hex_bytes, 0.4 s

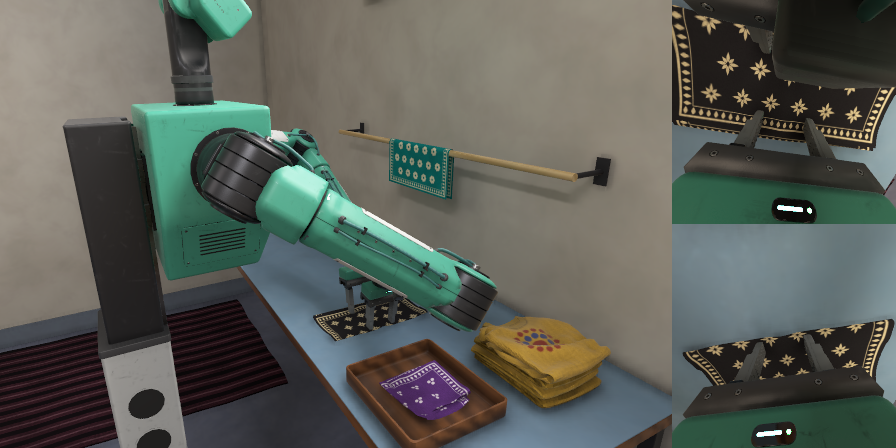R 105 623 1058, -5 99 11, -89 0 -46, 58. L 59 623 1142, 5 99 -12, -89 -1 -46, 60. Base. Camera 637, -1 31 95, 100 3 0

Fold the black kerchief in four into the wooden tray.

7FF80480180080080087580080180080E8018038C1800800800
